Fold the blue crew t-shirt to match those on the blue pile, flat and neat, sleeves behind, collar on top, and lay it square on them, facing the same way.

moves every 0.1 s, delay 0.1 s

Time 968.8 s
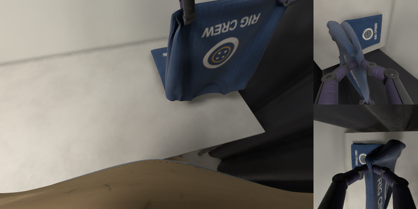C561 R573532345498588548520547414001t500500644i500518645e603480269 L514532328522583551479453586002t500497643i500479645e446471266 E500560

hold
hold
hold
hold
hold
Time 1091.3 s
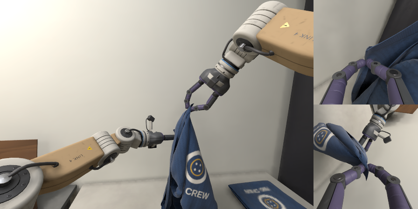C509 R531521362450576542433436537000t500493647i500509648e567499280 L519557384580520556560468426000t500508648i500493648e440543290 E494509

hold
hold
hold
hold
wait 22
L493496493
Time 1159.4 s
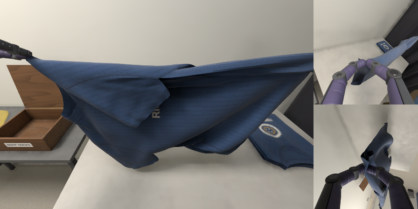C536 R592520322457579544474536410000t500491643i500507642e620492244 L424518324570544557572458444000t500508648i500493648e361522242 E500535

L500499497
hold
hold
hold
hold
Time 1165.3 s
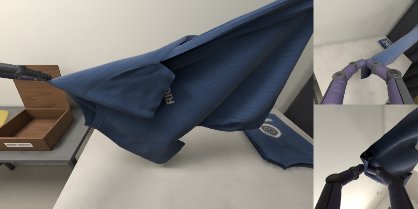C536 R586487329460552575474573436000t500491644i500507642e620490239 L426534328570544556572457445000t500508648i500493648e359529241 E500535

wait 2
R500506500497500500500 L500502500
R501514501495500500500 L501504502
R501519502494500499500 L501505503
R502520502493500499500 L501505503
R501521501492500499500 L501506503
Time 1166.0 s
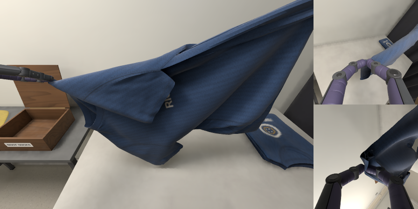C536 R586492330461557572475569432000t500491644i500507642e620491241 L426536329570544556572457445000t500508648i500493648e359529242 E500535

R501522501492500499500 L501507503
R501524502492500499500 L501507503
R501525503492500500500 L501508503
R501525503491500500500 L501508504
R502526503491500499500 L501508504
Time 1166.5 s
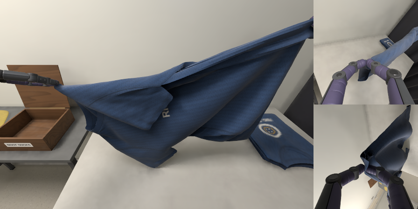C536 R587505331462567563475558423000t500491644i500507642e620492245 L426540332570544556572457445000t500508648i500493648e359530243 E500535

R501528503490500498500e494499509 L501508505
R501529503490500499500e494499510 L501508505
R501530504491500499500 L501509505
R502531506492500498500 L502508506
R503535510493499497500 L504508508
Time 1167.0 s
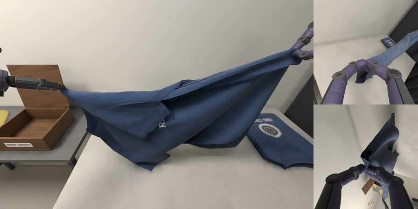C536 R587519333463577551476545414000t500491644i500507642e618493250 L427545335570544556572457445000t500508648i500493648e359530244 E500535

R502538513495499497500 L504508509500499501500
R502539514496499497500 L504508510500498501500
R503540515496500496500 L505508510
R503540515497500496500 L504509510500498501500
R502540515497499496500 L504509510
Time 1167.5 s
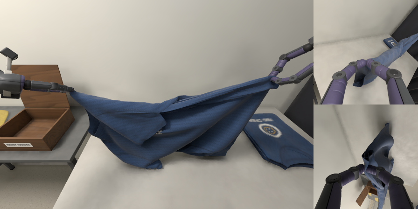C536 R588542341467585541480536409000t500491644i500507642e618498259 L429551341569545557573458446000t500508648i500493648e360529248 E500535

R502541515496499496500 L505509511501499501500
R502540515496499496500 L504508511501499501500e504495510
R502542515496499496500 L504508511500498501500e505494511
R502540515497500496500 L504507510500498501500
R502539513498500497500i500467478 L504508508
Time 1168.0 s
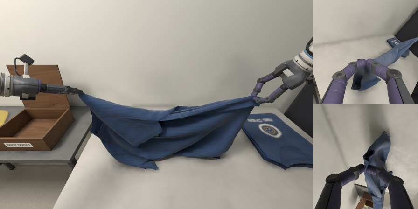C536 R589565349473590533484530406000t500491644i500507642e616505270 L431556347566546559575459447000t500508648i500493648e362528253 E500535

R500538511498499497500 L504506507501499501500
R498536508499499497500 L504503505
R497535506499500497500 L504502504500499501500
R497533505499500498500 L504501504
R497532506500499498500 L504501503500499500500
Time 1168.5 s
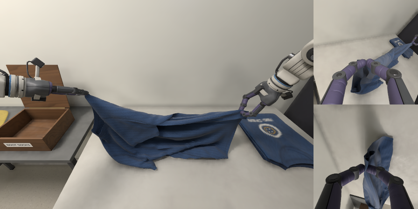C536 R589584355478593529487527405000t500491644i500507642e612514279 L433560351565547560576461448000t500508648i500493648e364527257 E500535

R497532505500499498500 L503502503
R497531505500500498500 L503502503
R497530505499500498500 L503501503500499501500
R497529504499499498500e489522514 L504501503
R498527504500499498500 L503501503
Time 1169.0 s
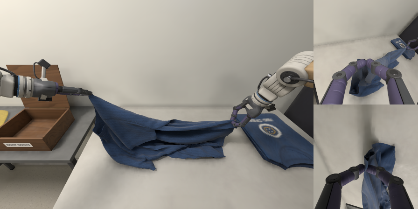C536 R588602358481594527489525404000t500491644i500507642e609523286 L435561354564548560577461450000t500508648i500493648e366527259 E500535

R498527504500500498500 L503501502
R497526503500500498500 L503501502
R497524503500500498500 L503500502501499500500
R498523503500500498500 L502500502
R498522503500499498500 L502500502
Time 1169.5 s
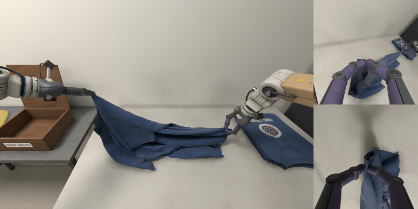C536 R586619361484595525491524403000t500491644i500507642e604533290 L436563356563548561578461450000t500508648i500493648e367527261 E500535

R498520503 L502501502500500501500
R498517502500500499500 L502500501
R499510500 L502499500
R500502499
hold
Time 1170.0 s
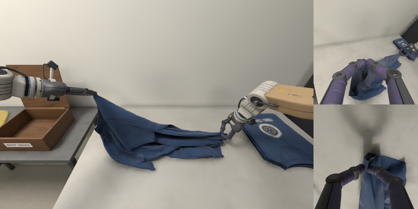C536 R585629363486596524492523403000t500491644i500507642e599539293 L437564357562549561578462450000t500508648i500493648e368527263 E500535

hold
hold
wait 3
R507493498
R513487498t500519489i500474484
R515484498t500501498i500495497
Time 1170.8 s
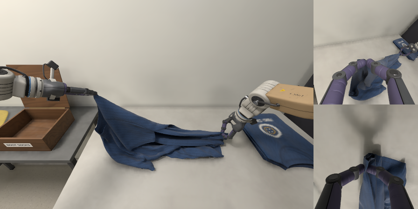C536 R587627363486596525492524403000t500491644i500508642e600539293 L437564357562549561578462450000t500508648i500493648e368527263 E500535

R514485498t500482502i500517503
R509490498t500478502i500524504
Rt500480502i500524504
R500498498t500492501i500512502
hold
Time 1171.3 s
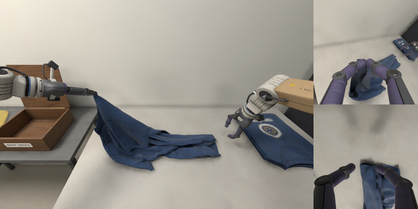C536 R591623363486596525492524403044t500469646i500529646e602536292 L437564357562549561578462450000t500508648i500493648e368527263 E500535

hold
Ri500499500
hold
hold
hold
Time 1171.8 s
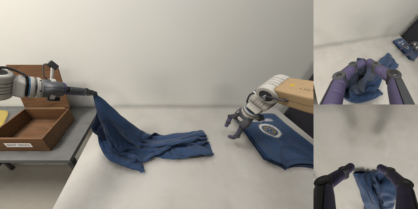C536 R591623363486596525492524403045t500469646i500531647e602536292 L437564357562549561578462450000t500508648i500493648e368527263 E500535

hold
E500508
E500529
E500553
E500564
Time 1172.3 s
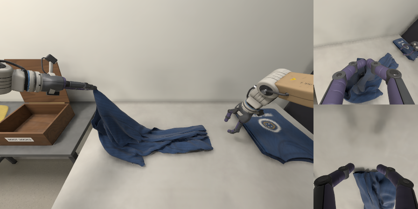C539 R591621364486596525492524403045t500469646i500530647e601535293 L437562358562549561578462450000t500508648i500493648e368525264 E500539

E500554
hold
hold
hold
hold
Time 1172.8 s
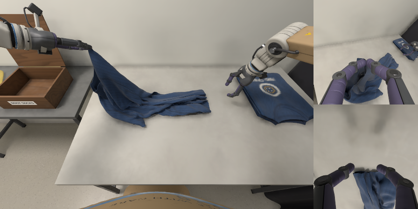C552 R591617367486596525492524403045t500469646i500530647e601530296 L437558361562549561578462451000t500508648i500493648e368520266 E500551

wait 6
R492492493498499501500t500502500i500497500
R484486487497497502500t500505500i500495500e500495500
R480483484497497503500t500505500i500495500
R478483483497497503500t500501500i500499500
R476481482496497503500t500508498i500488497
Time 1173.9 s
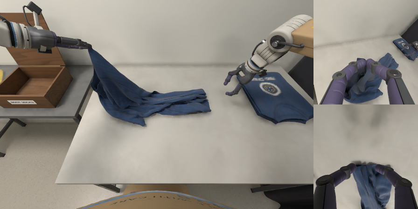C552 R586612363483596521494521402037t500473646i500526647e603527294 L437557361562549561578462451000t500508648i500493648e368520266 E500552

R474481481496496504500t500501500i500499500
R471482481496496505500t500508498i500489497
R469487482496497505500t500498501i500503501
R463494483496496505500t500498501
R460501484496496505500
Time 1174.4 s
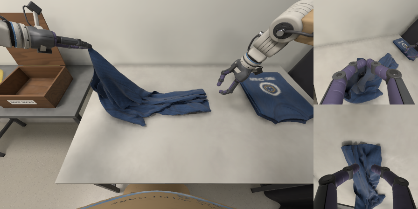C552 R570603354475596514499515401023t500479645i500518645e605522293 L437557361562548561578462451000t500508648i500493648e368520266 E500552

R458504484496497505500
R456504483497497506500
R456504483497497506500i500501500
R455504483497496506500
R454505483497496506500
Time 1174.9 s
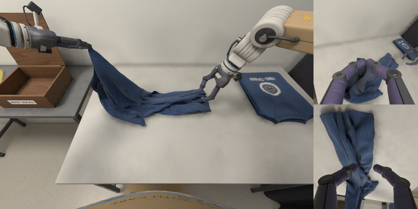C552 R550605347467594508503509400031t500476646i500523646e600525296 L437557361562549561578462451000t500508648i500493648e368520266 E500552

R454505483497497506500
R455504483496497506500
R456504483497497507500
R456504484497497506500e477510507
R456505484497497506500e475509506
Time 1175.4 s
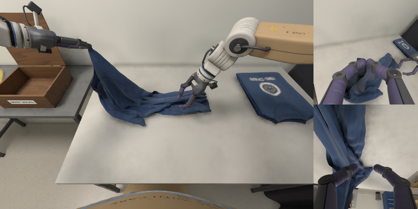C552 R523608338457590499509503400032t500476646i500524646e591530300 L437557361562549561578462451000t500508648i500493648e368520266 E500552

R460508487498497505500
R465513490499498503500
R469516493
R470519495500500501500
R473520496
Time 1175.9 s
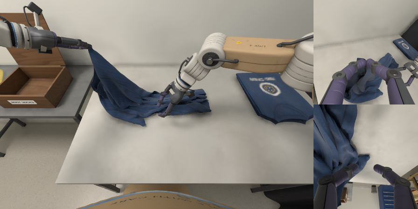C552 R504613332451587493513500401032t500476646i500524646e578536303 L437558361562549561578462451000t500508648i500493648e368520266 E500552

R474519496
R477517497
R479516497
R480515497
R482513497
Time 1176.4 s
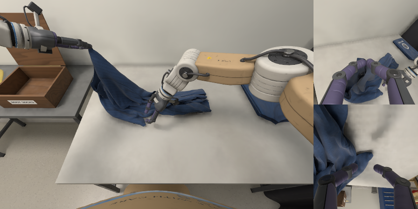C552 R488625331451587493514500401032t500476646i500524646e563544302 L437558361562549561578462451000t500508648i500493648e368520266 E500552

R490507498
hold
hold
hold
R501498498
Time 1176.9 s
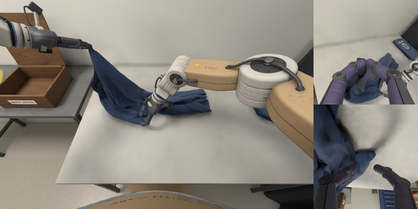C552 R483629331451587493513500401032t500476646i500524646e558547301 L437558361562548561578462451000t500508648i500493648e368520266 E500552

hold
R500501497
R498506495
R496510494
R496510493
R497509494
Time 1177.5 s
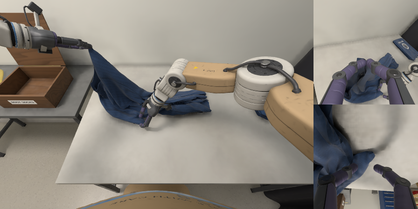C552 R482632329451587493513500401032t500476646i500524646e556548301 L437558361562548561578462451000t500508648i500493648e368520266 E500552

R498507497
R499507498
R500506498
R500504498
R501503498
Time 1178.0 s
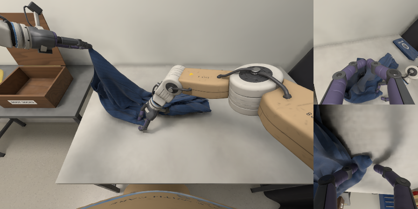C552 R480636328451587494513500401032t500476646i500524646e554551300 L437558361562548561578462451000t500508648i500493648e368520266 E500552

hold
L501499499
Rt500498501
hold
Rt500499501i500499500
Rt500503501i500495500
hold
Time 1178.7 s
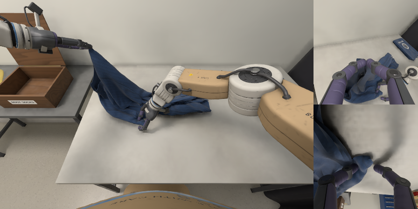C552 R480637329450587494513501401031t500477645i500524646e554552300 L437558361562548561578462451000t500508648i500493648e368520267 E500552

Rt500504500i500495500
Rt500505500i500496500
Rt500504499i500495498
Rt500513495i500481492
Rt500503499i500495498
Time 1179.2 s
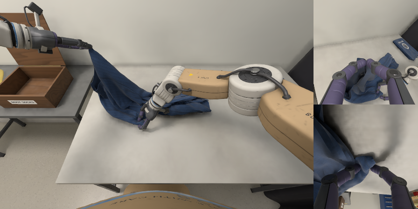C552 R480636329450587495513501401018t500482645i500517646e554552300 L437558361562548561578462451000t500508648i500493648e368520267 E500552

Rt500508498i500488496
Rt500513495i500481491
Rt500511496i500483493
Rt500508498i500489496
Rt500505499i500494498
Rt500503500i500497499
Rt500501500i500499500
Rt500500501i500501501
Rt500499501i500502501
Rt500498501i500502501
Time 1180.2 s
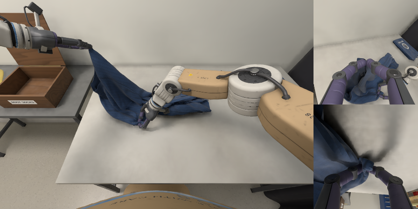C552 R480637329451587494513501401003t500489644i500508645e554552300 L437558361562548561578462451000t500508648i500493648e368520267 E500552

Rt500506498i500490496
Rt500517492i500475486
Rt500526485i500464474
Ri500464474
hold
Rt500525485
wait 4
R505494498 L501496498
R508487498 L501494497
